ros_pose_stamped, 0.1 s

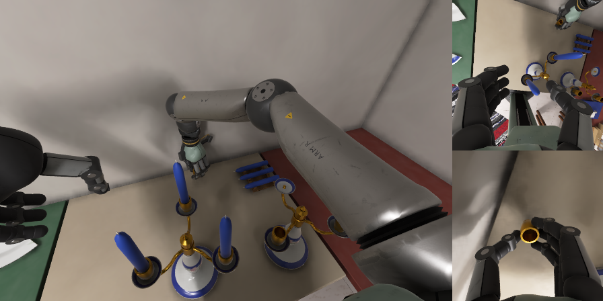R 672 -92 54, 0 1 -100, -85 -53 0, 24, tips 0 -18 144, 23 15 145, 0 23 147, -23 12 145. L 352 122 401, 32 -13 -94, 9 -98 17, 64, tips 0 42 145, 23 -40 147, 0 -40 147, -23 -40 147. Base. Camera 135 -27 623, 71 -26 -66, -34 -94 0
right_pose: {position: {x: 0.6722, y: -0.0920, z: 0.0538}, orientation: {x: -0.874, y: 0.486, z: 0.003, w: 0.003}}
right_gripper: {position: 0.0237}
right_thumb: {thumb_x: 0.0000, thumb_y: -0.0183, thumb_z: 0.1439}
right_index: {index_x: 0.0230, index_y: 0.0152, index_z: 0.1451}
right_middle: {middle_x: 0.0000, middle_y: 0.0230, middle_z: 0.1473}
right_ring: {ring_x: -0.0230, ring_y: 0.0118, ring_z: 0.1445}
left_pose: {position: {x: 0.3516, y: 0.1216, z: 0.4013}, orientation: {x: 0.983, y: 0.060, z: 0.157, w: 0.076}}
left_gripper: {position: 0.0644}
left_thumb: {thumb_x: 0.0000, thumb_y: 0.0417, thumb_z: 0.1450}
left_index: {index_x: 0.0230, index_y: -0.0399, index_z: 0.1466}
left_middle: {middle_x: 0.0000, middle_y: -0.0404, middle_z: 0.1469}
left_ring: {ring_x: -0.0230, ring_y: -0.0398, ring_z: 0.1468}
base: {forward: 0.0000, left: 0.0000, turn_left: 0.000}

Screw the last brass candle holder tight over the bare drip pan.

right_pose: {position: {x: 0.6555, y: -0.1058, z: 0.0940}, orientation: {x: -0.909, y: 0.416, z: 0.003, w: 0.002}}
right_gripper: {position: 0.0086}
right_thumb: {thumb_x: 0.0000, thumb_y: -0.0065, thumb_z: 0.1398}
right_index: {index_x: 0.0230, index_y: 0.0112, index_z: 0.1441}
right_middle: {middle_x: 0.0000, middle_y: 0.0085, middle_z: 0.1431}
right_ring: {ring_x: -0.0230, ring_y: 0.0110, ring_z: 0.1445}
left_pose: {position: {x: 0.3508, y: 0.1220, z: 0.4015}, orientation: {x: 0.983, y: 0.060, z: 0.158, w: 0.076}}
left_gripper: {position: 0.0645}
left_thumb: {thumb_x: 0.0000, thumb_y: 0.0416, thumb_z: 0.1450}
left_index: {index_x: 0.0230, index_y: -0.0402, index_z: 0.1467}
left_middle: {middle_x: 0.0000, middle_y: -0.0407, middle_z: 0.1469}
left_ring: {ring_x: -0.0230, ring_y: -0.0393, ring_z: 0.1469}
